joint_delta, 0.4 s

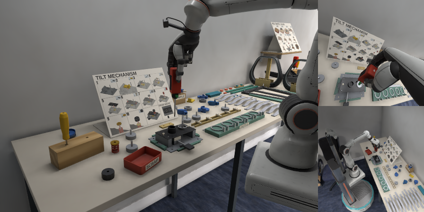R joints -14 -13 111 -55 77 48, 531 15 297, 2 4 -100, 69 -72 -1, 35, tips 22 36 176, 34 93 179, 9 93 178, -14 60 79, -31 59 72. Torso joints 428. Base. Camera 121 881 476, 47 -83 -31, -87 -50 1

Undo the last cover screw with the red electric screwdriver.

R555489485439608535485t503538488i497479493m499483493r500500500l501500501 B500500500
